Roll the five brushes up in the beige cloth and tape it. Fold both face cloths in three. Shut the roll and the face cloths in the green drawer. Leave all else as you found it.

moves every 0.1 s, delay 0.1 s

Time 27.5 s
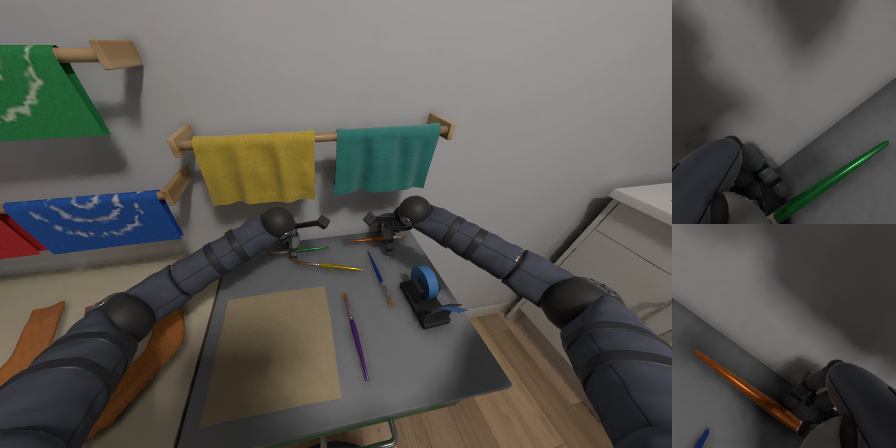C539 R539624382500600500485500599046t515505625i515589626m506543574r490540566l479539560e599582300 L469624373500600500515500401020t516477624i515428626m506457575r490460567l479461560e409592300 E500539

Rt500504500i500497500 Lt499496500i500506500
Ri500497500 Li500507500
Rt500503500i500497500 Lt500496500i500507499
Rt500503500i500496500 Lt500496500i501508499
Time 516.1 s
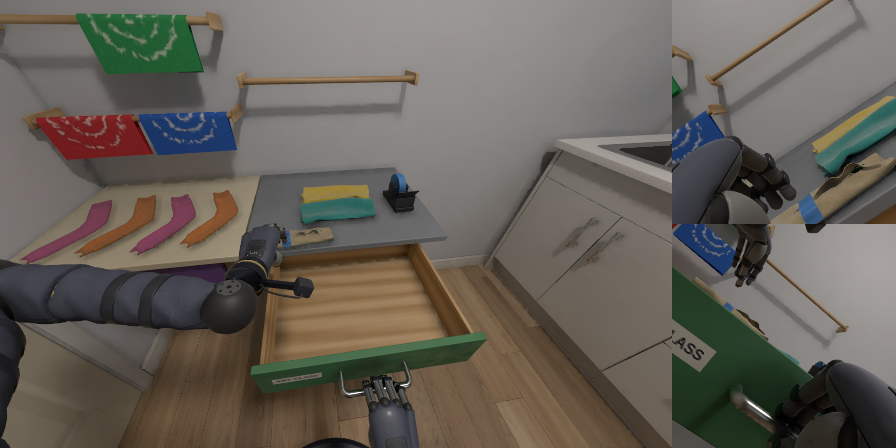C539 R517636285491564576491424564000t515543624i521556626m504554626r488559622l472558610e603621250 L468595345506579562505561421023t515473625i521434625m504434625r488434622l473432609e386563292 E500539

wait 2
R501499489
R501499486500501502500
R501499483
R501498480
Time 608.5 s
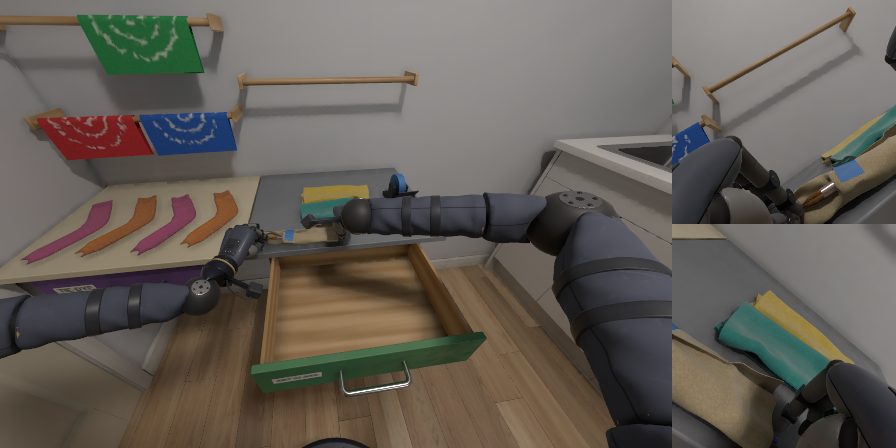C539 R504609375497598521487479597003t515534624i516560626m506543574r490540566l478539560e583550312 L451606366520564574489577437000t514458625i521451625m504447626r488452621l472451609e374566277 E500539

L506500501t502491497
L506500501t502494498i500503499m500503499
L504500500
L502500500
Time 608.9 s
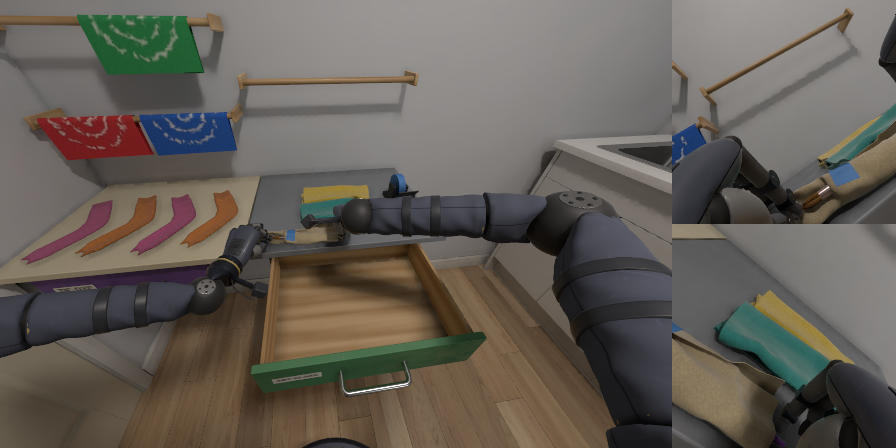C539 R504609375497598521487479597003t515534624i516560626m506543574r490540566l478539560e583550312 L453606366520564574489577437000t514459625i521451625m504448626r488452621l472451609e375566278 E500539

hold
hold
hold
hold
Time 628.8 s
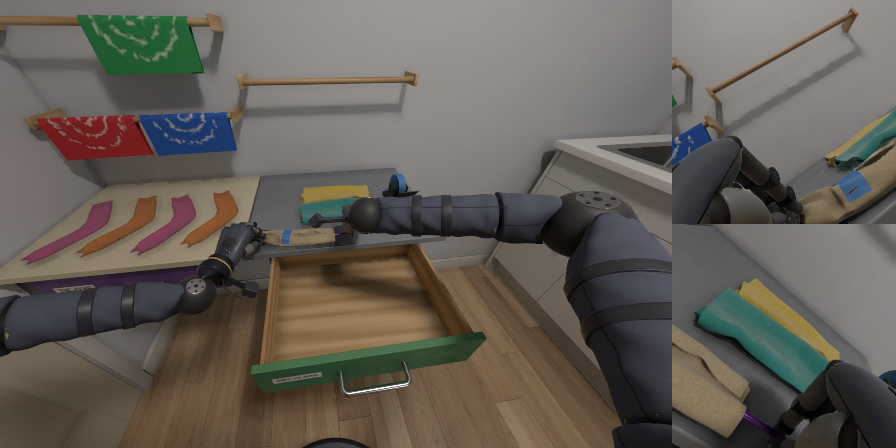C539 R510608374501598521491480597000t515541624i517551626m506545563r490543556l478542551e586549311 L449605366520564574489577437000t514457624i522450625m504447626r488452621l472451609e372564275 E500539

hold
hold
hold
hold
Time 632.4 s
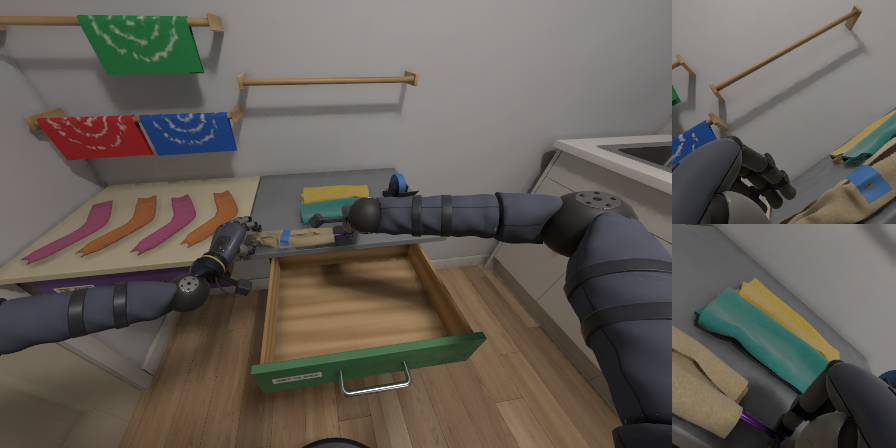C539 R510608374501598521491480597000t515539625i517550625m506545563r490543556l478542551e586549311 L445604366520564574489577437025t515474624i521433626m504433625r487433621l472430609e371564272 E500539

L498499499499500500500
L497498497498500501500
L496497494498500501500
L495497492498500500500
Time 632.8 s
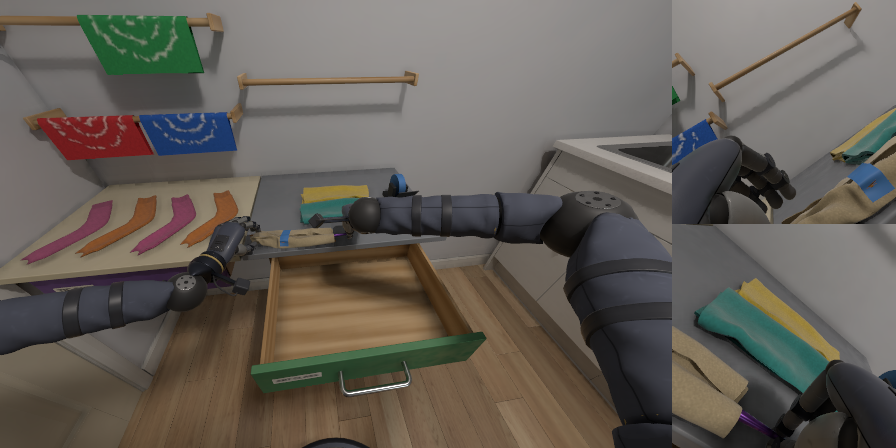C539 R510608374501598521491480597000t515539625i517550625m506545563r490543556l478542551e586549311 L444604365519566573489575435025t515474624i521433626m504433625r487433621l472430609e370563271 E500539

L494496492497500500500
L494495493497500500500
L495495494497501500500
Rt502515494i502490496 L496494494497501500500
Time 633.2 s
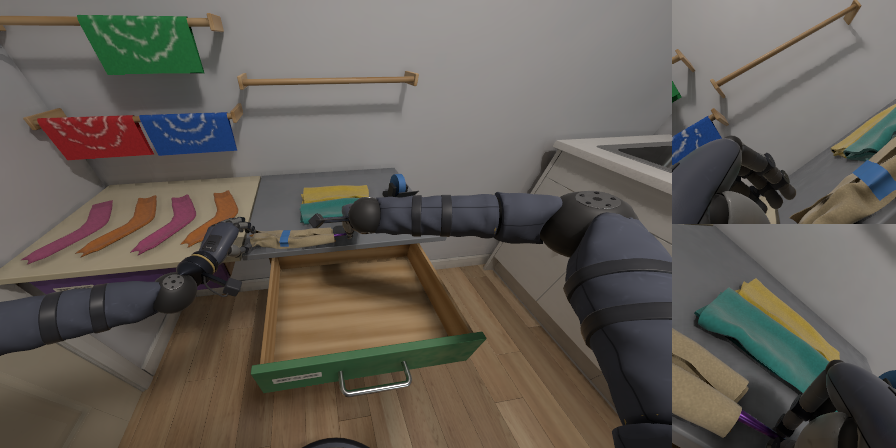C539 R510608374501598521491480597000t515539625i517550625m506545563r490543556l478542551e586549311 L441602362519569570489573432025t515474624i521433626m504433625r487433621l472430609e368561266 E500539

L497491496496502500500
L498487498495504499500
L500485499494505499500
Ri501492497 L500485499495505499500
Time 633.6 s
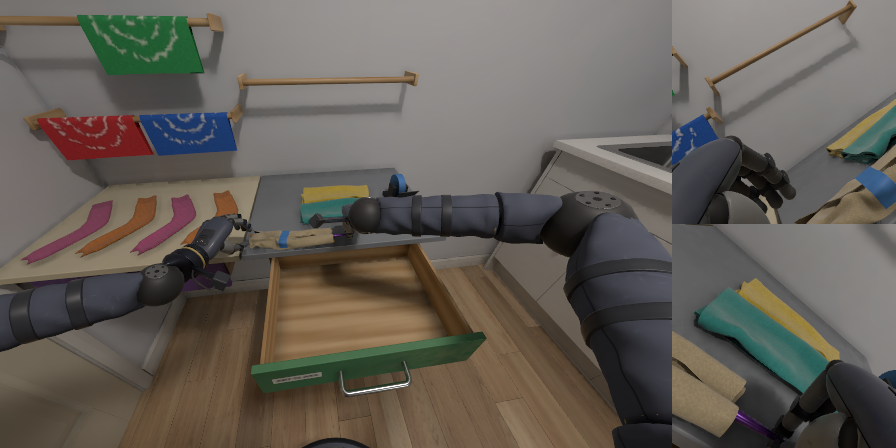C539 R510608374501598521491480597000t515538625i517549625m506545563r490543556l478542551e586549311 L441597361523573564486568428025t515474624i521433626m504433625r487433621l472430609e366557262 E500539

L500488499496504499500
L499491499497503499500
hold
L500498500
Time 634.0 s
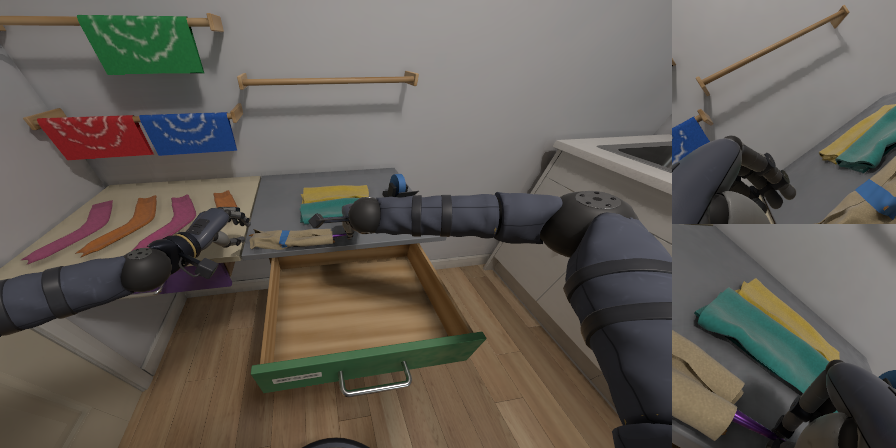C539 R510608374501598521491480597000t515538625i517549625m506545563r490543556l478542551e586549311 L441593360527576559483564425025t515474624i521433626m504433625r487433621l472430609e365555260 E500539

hold
hold
hold
Lt512494500i501491501m500496501r500499501
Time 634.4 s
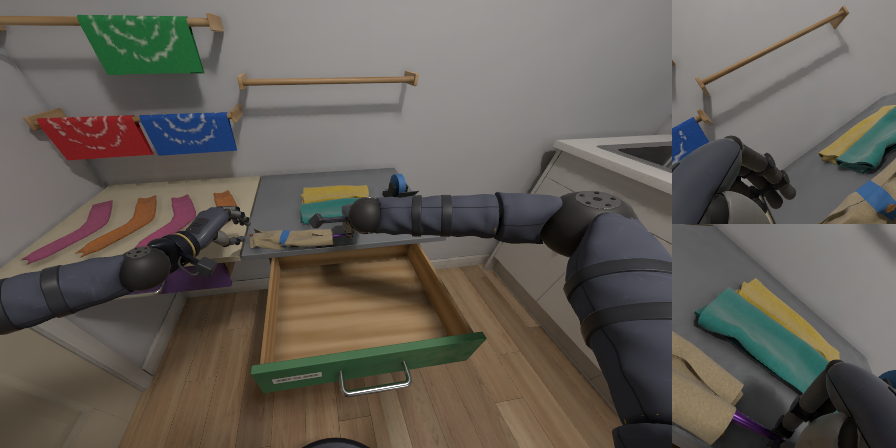C539 R510608374501598521491480597000t515538625i517549625m506545563r490543556l478542551e586549311 L441593360527576559483565426025t515474624i521433626m504433625r487433621l472430609e365555260 E500539

Lt537477493i502467498m500475505r500489502l499497500
Lt549459479i504445487m500443498r498461500l496487499
Lt537446463i505439473m500430483r497444491l491465491
Lt504443456i504458474m501448477r496440476l490458482
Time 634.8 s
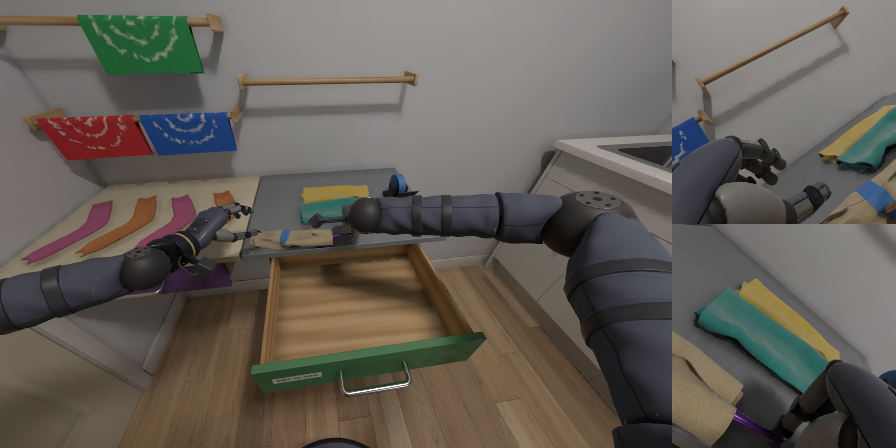C539 R510608374501598521491480597000t515538625i517549625m506545563r490543556l478542551e586549311 L441593360527576559483565426042t567435605i525378614m504377625r485395622l468414608e365555260 E500539

Lt490462469i502480484m501475483l493467481
Lt489482485i500494494m500491492r499483486l498486489
Ri501494498 Lt495498500i497507507m500503503r500497496l500496496
Rt502515494i501495498 Lt499512509i491535525m499539519r501518512l500506505
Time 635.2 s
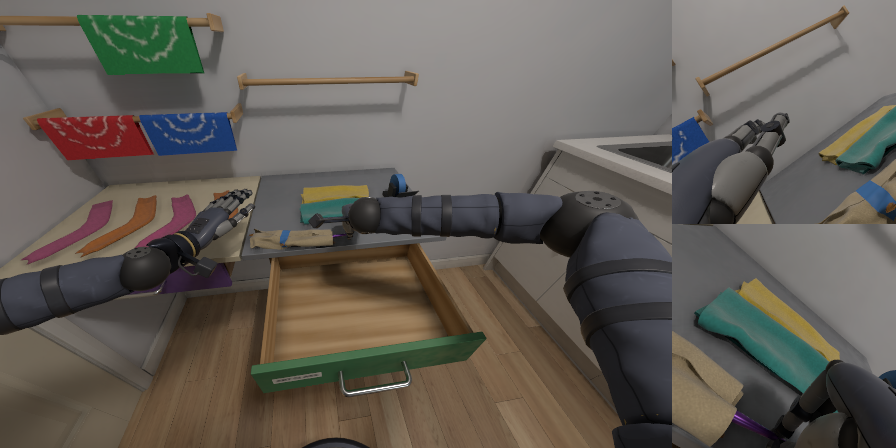C539 R510608374501598521491480597000t515539625i517550625m506545563r490543556l478542551e586549311 L441593360527576559483565426027t559398575i526360600m504353608r483358600l462383590e365555260 E500539

Rt503516494i501494497 Lt492526514i490568529m500586506r504569517l504537514
Rt503514494i501494498 Lt480539509i494578516m501591469r506595484l513570497
Ri501493497 Lt468545497i500558502m502558449r506575456l515567467
Lt475532494i502529496r503532456l504537459
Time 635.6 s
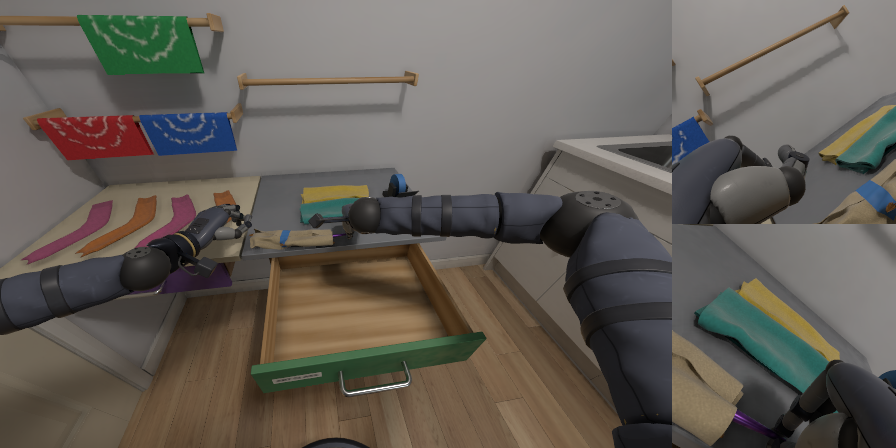C539 R510608374501598521491480597000t515539624i517550625m506545563r490543556l478542551e586549311 L441593360527576559483565426000t537436587i516442627m505453589r489455591l472453588e365555260 E500539

Rt502514495 Lt486517495i501509498l505508475
Ri501494498 Lt494504497i500505499m501501496r501501493l503500491
Lt498502498i500503499r500500495l501500496
Rt502515495 L502502502499500500500t498502499r500499495l501500497
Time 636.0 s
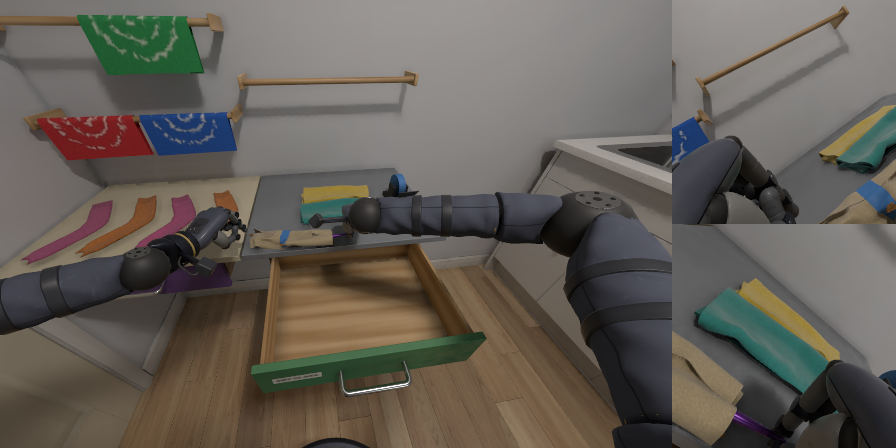C539 R510608374501598521491480597000t515539624i518550625m506545563r490543556l478542551e586549311 L441593360527576559483565426000t523454581i517451625m506456575r490461569l477461561e365555260 E500539

L505503505t498502499
Rt502515495i500493497 L508505509499500501500
Rt502514495i500493497e500501500 L510507511498499501500e507496519
Rt503516495i501492497 L511508512498499501500
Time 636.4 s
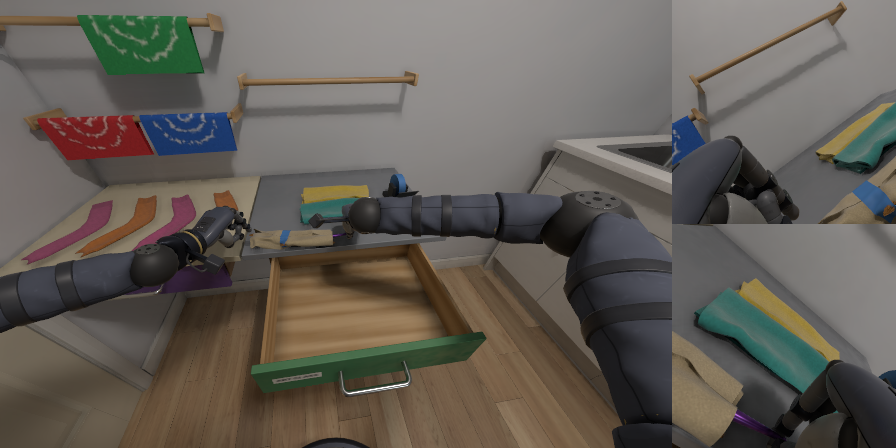C539 R510608374501598521491480597000t515539624i517550625m506545563r490543556l478542551e586549311 L444595363526577558483563424000t521456581i517452625m507457575r490460566l478461560e367555266 E500539

L511506513499499501500
L512507512498500501500
L511507513498500501500
L511507513499499501500
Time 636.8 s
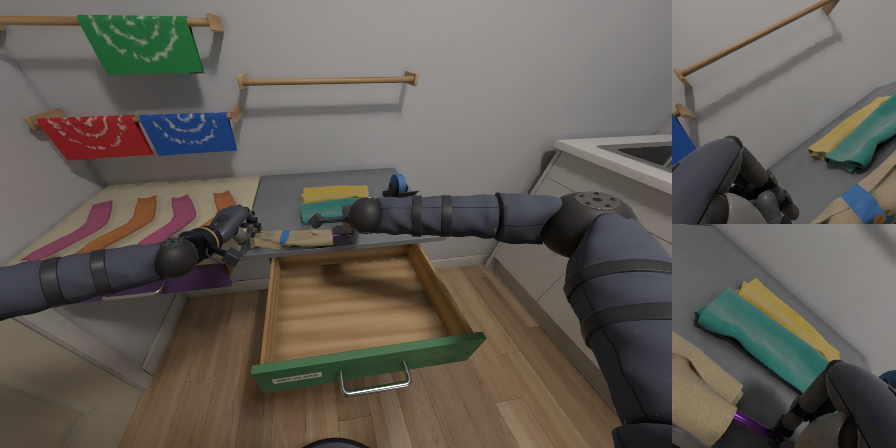C539 R510608374501598521491480597000t515539625i517550625m506545563r490543556l478542551e586549311 L448599369525579556482560422000t521456581i517452625m507457575r490460566l478461560e371554274 E500539

L511507512499499502500
L509507510
L506506506
L503506503499500500500
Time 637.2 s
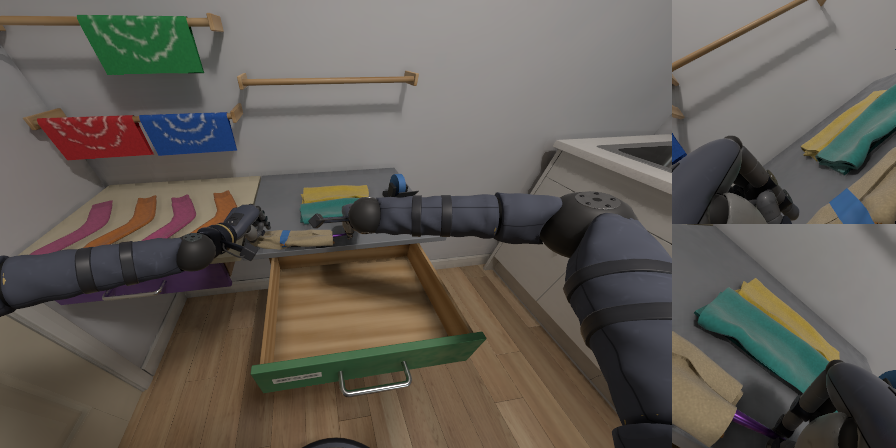C539 R510608374501598521491480597000t515539625i517550625m506545563r490543556l478542551e586549311 L452602373523580555482559421000t521456581i517452625m507457575r490460566l478461560e375555280 E500539

L502505501
L501505500
L500505500
L500505500
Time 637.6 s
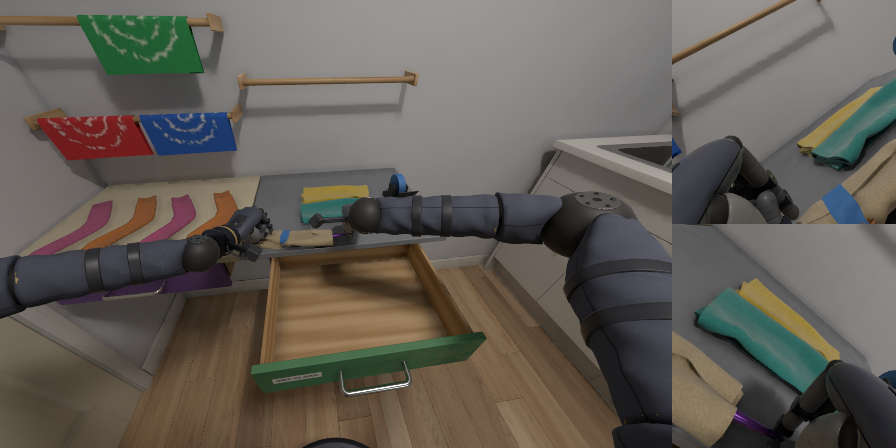C539 R510608374501598521491480597000t515539625i517550625m506545563r490543556l478542551e586549311 L453604374523581554482559421000t521456581i517452625m507457575r490460566l478461560e376556281 E500539

L501505500
L501504500
L500503500
Le502499502
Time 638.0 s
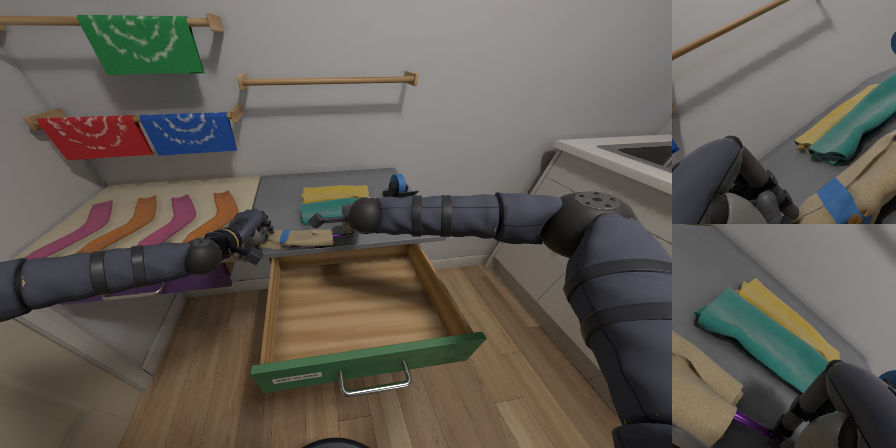C539 R510608374501598521491480597000t515539625i517550625m506545563r490543556l478542551e586549311 L453606374523581554482559421000t521456581i517452625m507457575r490460566l478461560e376557282 E500539

L500500500
hold
hold
hold
hold
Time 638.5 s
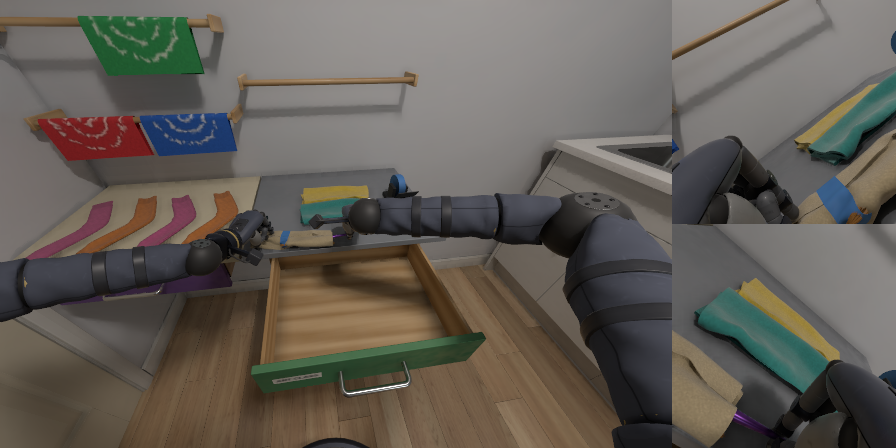C539 R510608374501598521491480597000t515539625i517550625m506545563r490543556l478542551e586549311 L453607374523581555482559421000t521456581i517452625m507457575r490460566l478461560e376557282 E500539

L500500500
hold
R501500500 L500501500
R502500500
R504500500
R505500501
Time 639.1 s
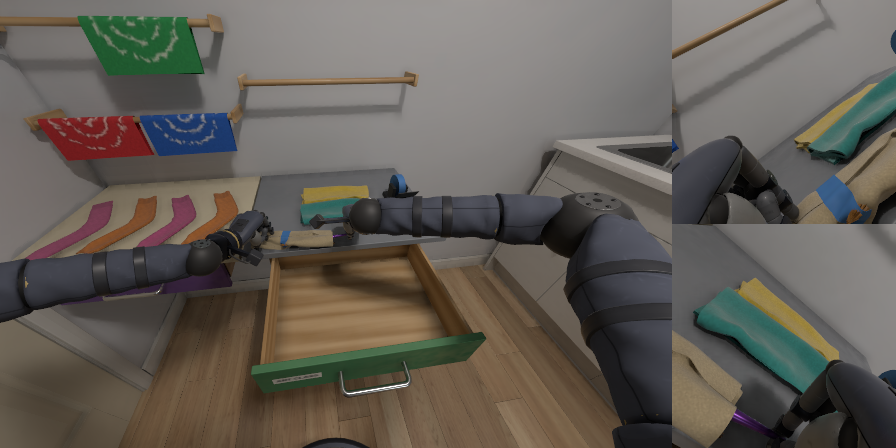C539 R511608374501598521491480597000t515539625i517550625m506545563r490543556l478542551e587549310 L453607374523581554482559421000t521456581i517452625m507457575r490460566l478461560e376557282 E500539

R506500501500500501500
R506500501500499501500e506497497
R507500501
R507500502
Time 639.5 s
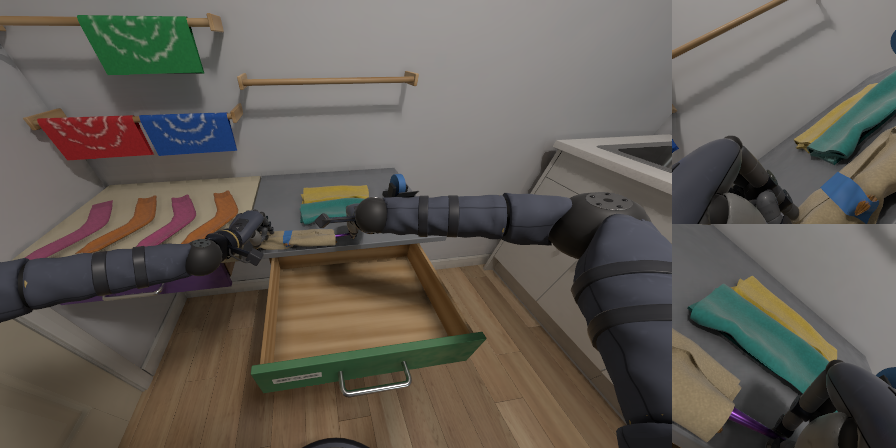C539 R513608374500598521490479597000t515539625i517550625m506545563r490543556l478542551e589548310 L453606374523581554482559421000t521456581i517452625m507457575r490460566l478461560e376557282 E500539

R506500501500499501500 L500500500
R506500501
R507500501
R507500501
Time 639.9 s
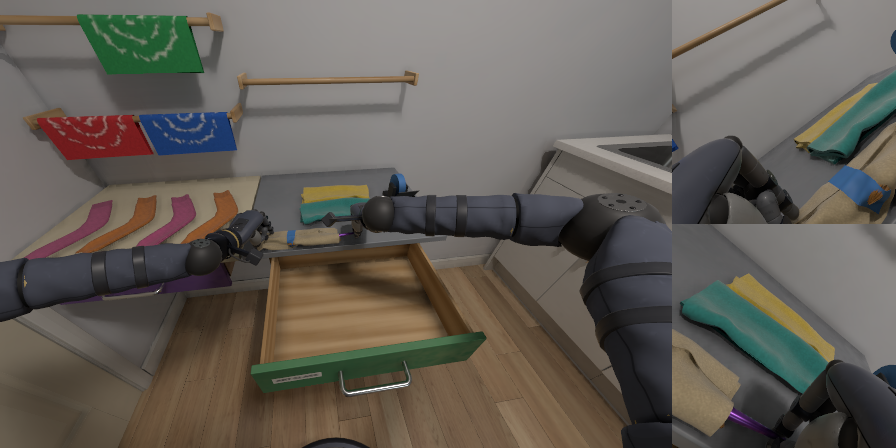C539 R517608375499598521489479597000t515539625i517550625m506545563r490543556l478542551e592548308 L453606374523581555482559421000t521456581i517452625m507457575r490460566l478461560e376557282 E500539

R506501501500499501500
R506501501
R507500501
R506500501
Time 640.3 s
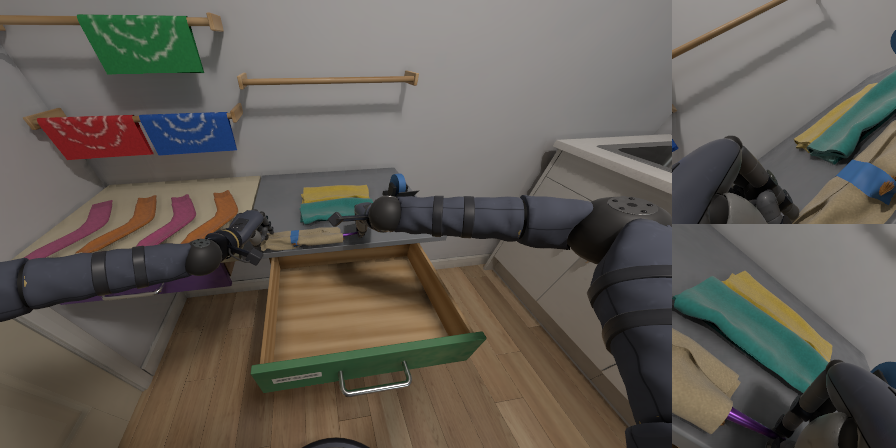C539 R519608376498598521489479597000t515539625i517550625m506545563r490543556l478542551e595549307 L453606374523581554482559421000t521456581i517452625m507457575r490460566l478461560e376557282 E500539

R506500501500499501500
R506500501
R505500501
hold
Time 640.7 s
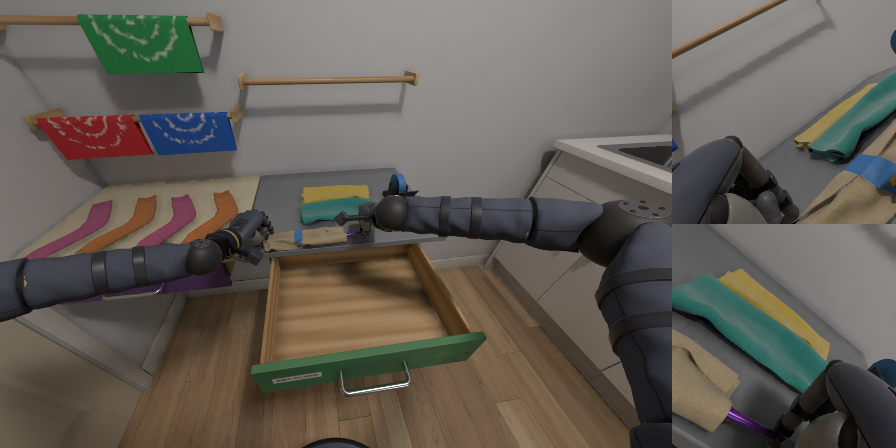C539 R522608376497598521488479597000t515540625i517550625m506545563r490543556l478542551e597549306 L453606374523581554482559421000t521456581i517452625m507457575r490460566l478461560e376557282 E500539

R501500500
hold
hold
L500498498
L500496496
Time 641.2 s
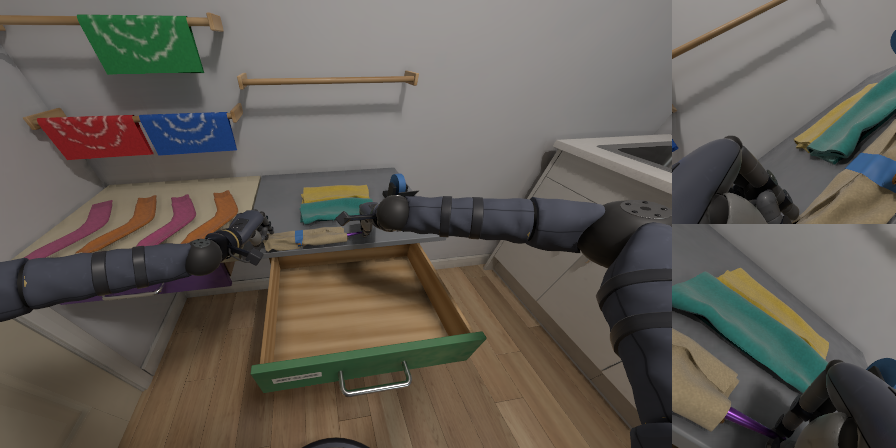C539 R522608376497598521488479597000t515540625i517550625m506545563r490543556l478542551e597549306 L453606374523581554482559421000t521456581i517452625m507457575r490460566l478461560e376557282 E500539

L500494495
L500494495
L500495493
L501497492
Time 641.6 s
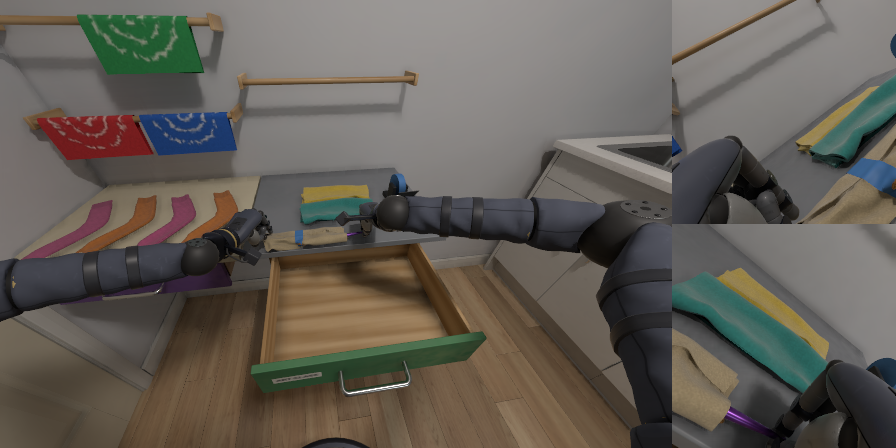C539 R522608376497598521488479597000t515540625i517550625m506545563r490543556l478542551e597549306 L453604371523581555482559421000t521456581i517452625m507457575r490460566l478461560e375556280 E500539

L501500491
L502502490
L502503490e498500497
L503503490e499500498
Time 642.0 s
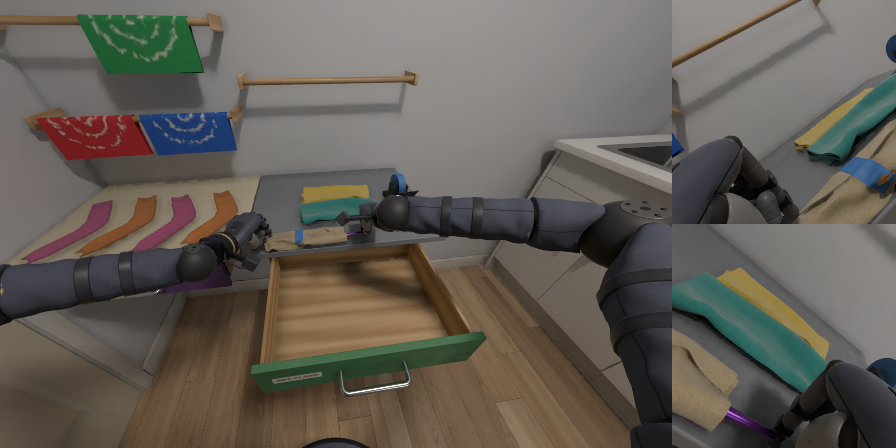C539 R522608376497598521488479597000t515540625i517550625m506545563r490543556l478542551e597549306 L454604367523581554482559421000t521456581i517452625m507457575r490460566l478461560e374556278 E500539

L502502491e499500498
L502503491
L501504495
L501505498
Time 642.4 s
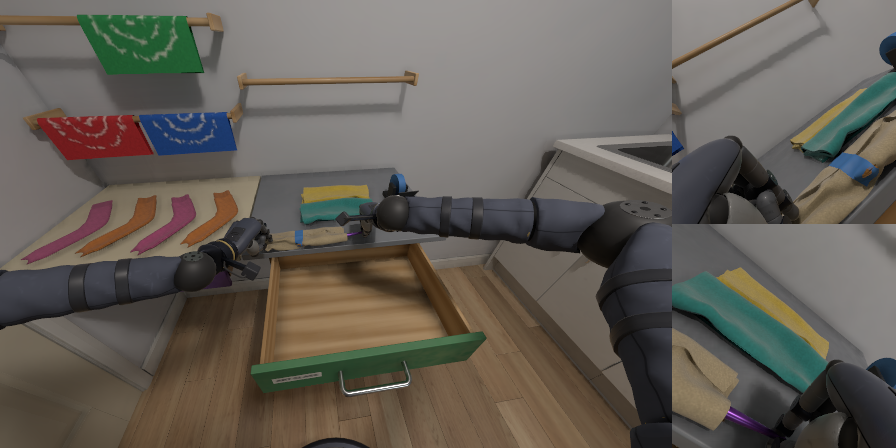C539 R522608376497598521488479597000t515540625i517550625m506545563r490543556l478542551e597549306 L454606364523581555482559421000t521456581i517452625m507457575r490460566l478461560e373557278 E500539

L501505500
L501505500
L501506500
L501506499i500501500
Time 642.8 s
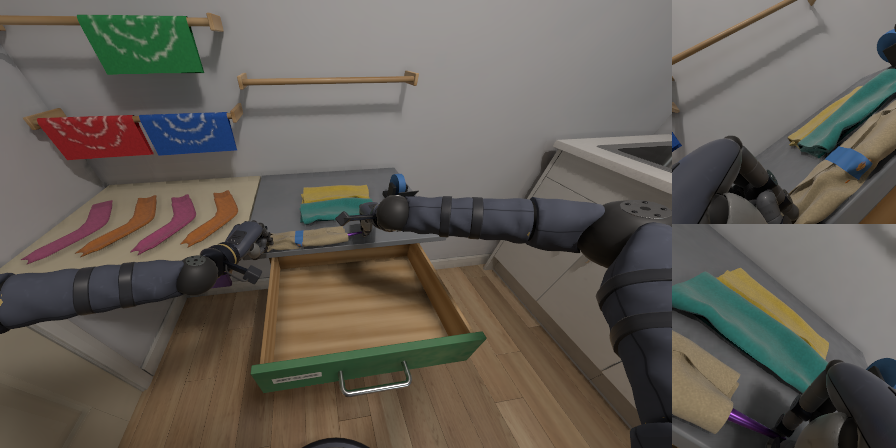C539 R522608376497598521488479597000t515540625i517550625m506545563r490543556l478542551e597549306 L455608364523581554482559421000t521456581i517452625m507457575r490460566l478461560e374558278 E500539

L500504500i500502500
L500503500i500501500
hold
hold
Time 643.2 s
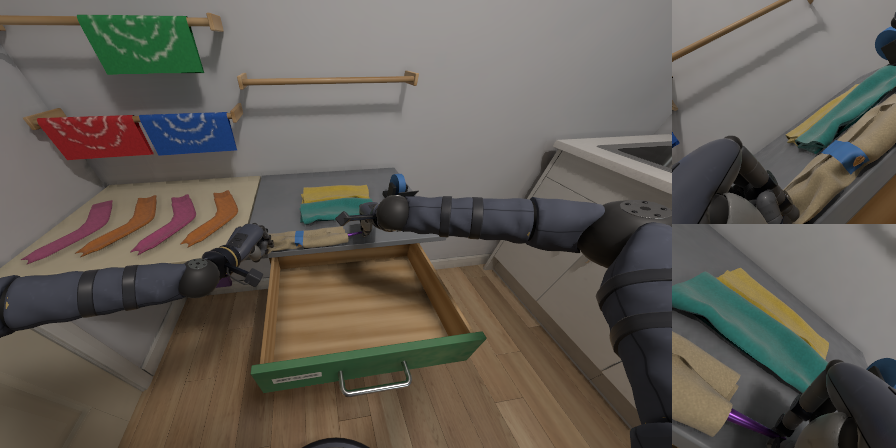C539 R522608376497598521488479597000t515540625i517551625m506545563r490543556l478542551e597549306 L455610363523581554482559421000t521456581i517452624m507457575r490460566l478461560e374559278 E500539

hold
hold
hold
hold
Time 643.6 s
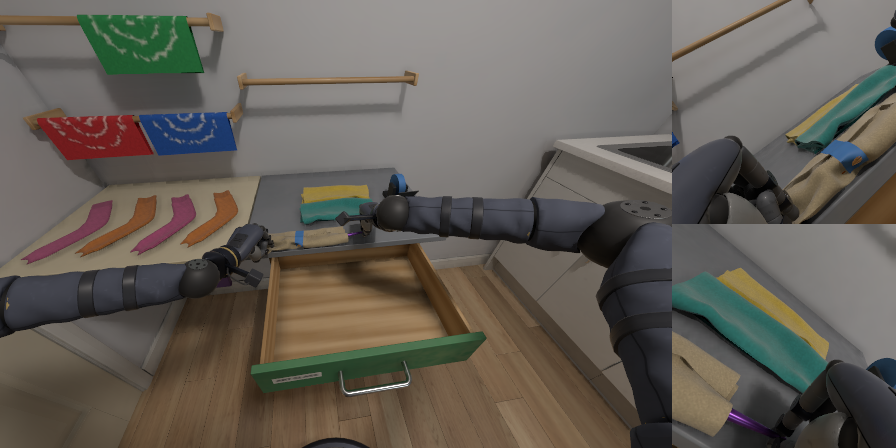C539 R522608376497598521488479597000t515540625i517551625m506545563r490543556l478542551e597549306 L455610363523581554482559421000t521456581i517452624m507457575r490460566l478461560e374559278 E500539

hold
hold
hold
hold
hold
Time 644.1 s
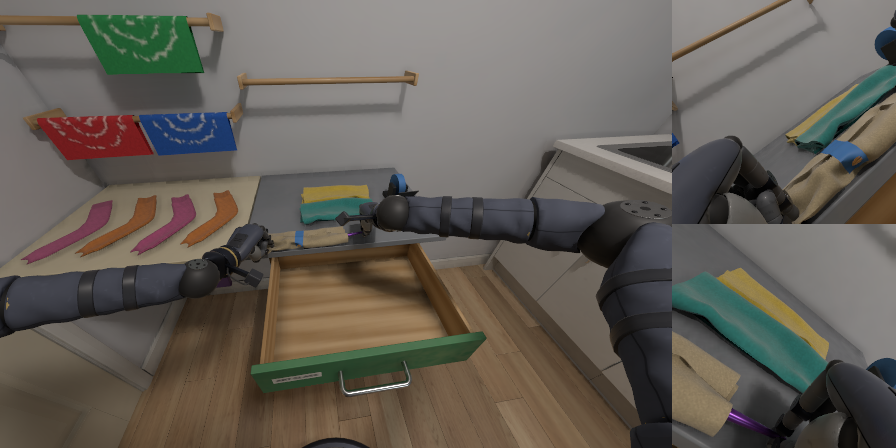C539 R522608376497598521488479597000t515540625i517551625m506545563r490543556l478542551e597549306 L455610363523581554482559421000t521456581i517452624m507457575r490460566l478461560e374559278 E500539

hold
hold
hold
hold
hold
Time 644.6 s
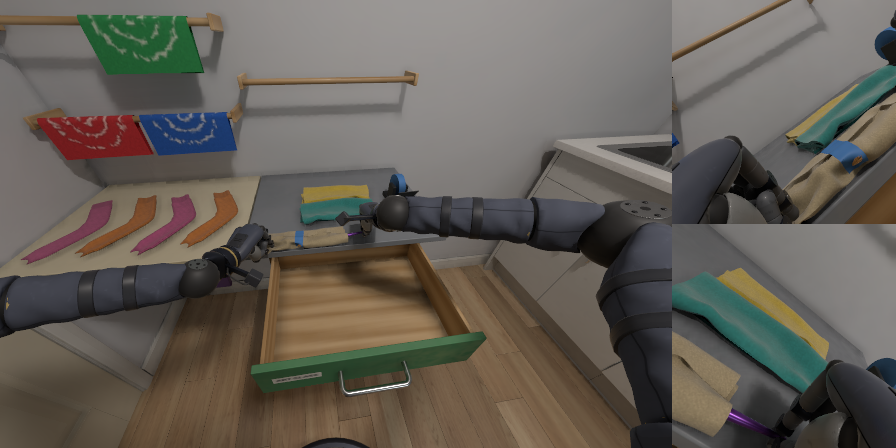C539 R522608376497598521488479597000t515540625i517551625m506545563r490543556l478542551e597549306 L455610363523581554482559421000t521456581i517452624m507457575r490460566l478461560e374559278 E500539

hold
hold
hold
hold
hold
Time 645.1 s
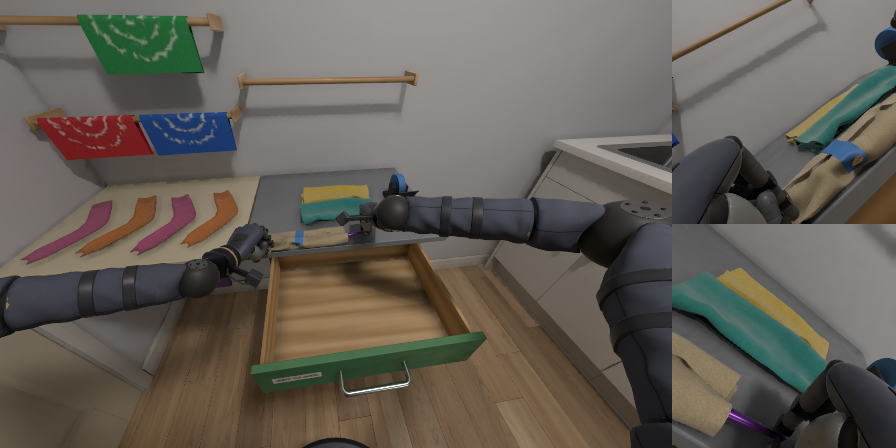C539 R522608376497598521488479597000t515540625i517551625m506545563r490543556l478542551e597549306 L455610363523581554482559421000t521456581i517452624m507457575r490460566l478461560e374559278 E500539

hold
hold
hold
hold
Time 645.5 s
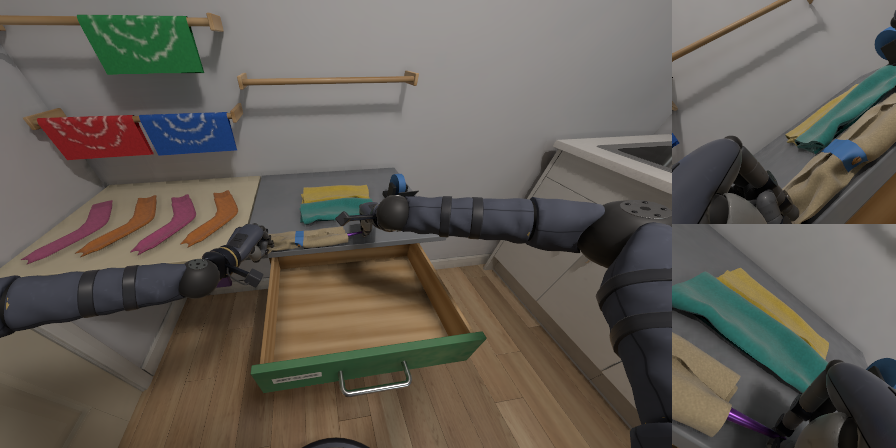C539 R522608376497598521488479597000t515540625i517551625m506545563r490543556l478542551e597549306 L455610363523581554482559421000t521456581i517452624m507457575r490460566l478461560e374559278 E500539

hold
hold
hold
hold
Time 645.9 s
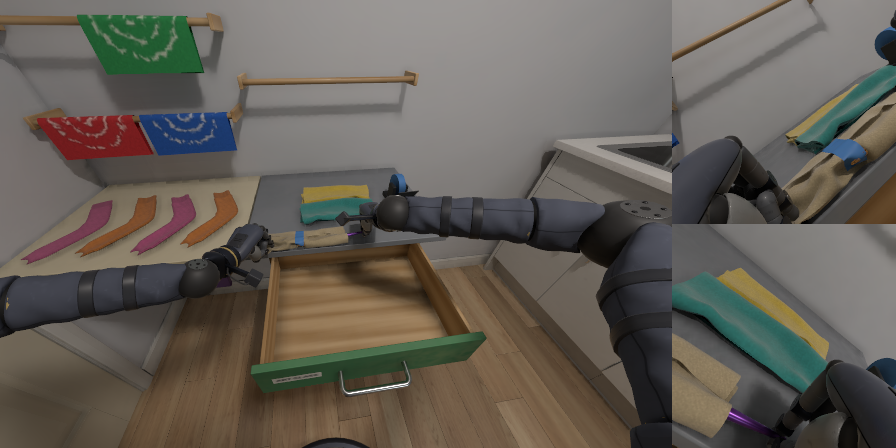C539 R522608376497598521488479597000t515540625i517551625m506545563r490543556l478542551e597549306 L455610363523581554482559421000t521456581i517452624m507457575r490460566l478461560e374559278 E500539

hold
hold
hold
hold
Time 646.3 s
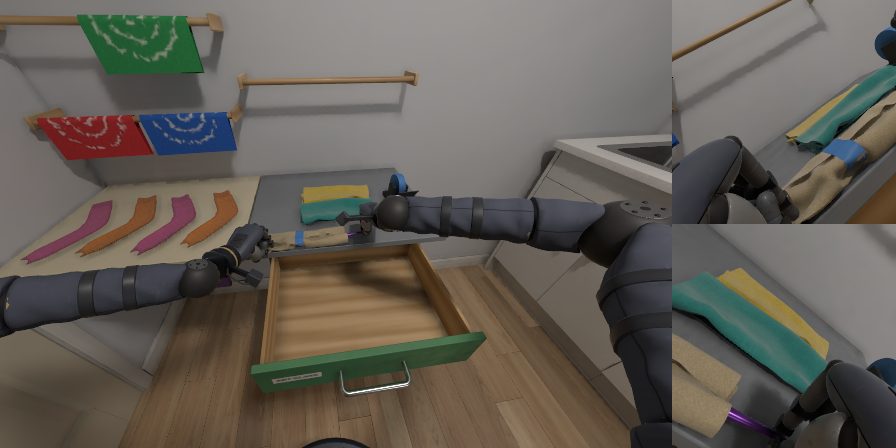C539 R522608376497598521488479597000t515540625i517551625m506545563r490543556l478542551e597549306 L455610363523581554482559421000t521456581i517452624m507457575r490460566l478461560e374559278 E500539

hold
hold
hold
hold
